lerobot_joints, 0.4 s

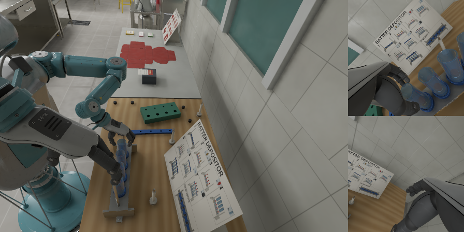R joints 121 31 -50 73 66 -114 32, 553 -250 542, 0 0 -100, 100 0 0, 96, tips 15 -12 123, 21 106 124, 4 106 125. L joints 95 26 -93 123 48 -102 109, 466 84 167, 2 0 -100, -96 -27 -2, 50, tips 15 -14 124, 24 -79 125, 7 -79 125. Torso joints 260. Base. Camera 707 -406 856, -4 73 -69, 98 16 11
{"right_j1.pos": 120.7, "right_j2.pos": 31.1, "right_j3.pos": -50.1, "right_j4.pos": 72.6, "right_j5.pos": 65.8, "right_j6.pos": -114.4, "right_j7.pos": 31.5, "right_grip.pos": 100, "right_thumb_x.pos": 15.0, "right_thumb_y.pos": -12.0, "right_thumb_z.pos": 123.1, "right_index_x.pos": 21.2, "right_index_y.pos": 105.6, "right_index_z.pos": 124.3, "right_middle_x.pos": 4.0, "right_middle_y.pos": 106.3, "right_middle_z.pos": 125.3, "left_j1.pos": 94.8, "left_j2.pos": 26.4, "left_j3.pos": -93.1, "left_j4.pos": 122.7, "left_j5.pos": 48.0, "left_j6.pos": -101.7, "left_j7.pos": 109.3, "left_grip.pos": 52, "left_thumb_x.pos": 15.2, "left_thumb_y.pos": -14.5, "left_thumb_z.pos": 124.4, "left_index_x.pos": 24.0, "left_index_y.pos": -78.8, "left_index_z.pos": 125.4, "left_middle_x.pos": 6.8, "left_middle_y.pos": -79.2, "left_middle_z.pos": 125.3, "t1.pos": 260.3, "forward.pos": 0.0, "left.pos": 0.0, "turn_left.pos": 0.0}

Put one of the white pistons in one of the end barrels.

{"right_j1.pos": 120.6, "right_j2.pos": 31.1, "right_j3.pos": -50.1, "right_j4.pos": 72.6, "right_j5.pos": 65.7, "right_j6.pos": -114.3, "right_j7.pos": 31.5, "right_grip.pos": 100, "right_thumb_x.pos": 15.0, "right_thumb_y.pos": -12.0, "right_thumb_z.pos": 123.1, "right_index_x.pos": 21.2, "right_index_y.pos": 105.6, "right_index_z.pos": 124.3, "right_middle_x.pos": 4.0, "right_middle_y.pos": 106.3, "right_middle_z.pos": 125.3, "left_j1.pos": 101.2, "left_j2.pos": 29.5, "left_j3.pos": -89.6, "left_j4.pos": 119.6, "left_j5.pos": 55.0, "left_j6.pos": -99.9, "left_j7.pos": 102.6, "left_grip.pos": 44, "left_thumb_x.pos": 15.3, "left_thumb_y.pos": -18.0, "left_thumb_z.pos": 124.4, "left_index_x.pos": 24.0, "left_index_y.pos": -75.7, "left_index_z.pos": 125.4, "left_middle_x.pos": 6.8, "left_middle_y.pos": -76.1, "left_middle_z.pos": 125.3, "t1.pos": 260.9, "forward.pos": -0.1, "left.pos": 0.0, "turn_left.pos": 0.0}
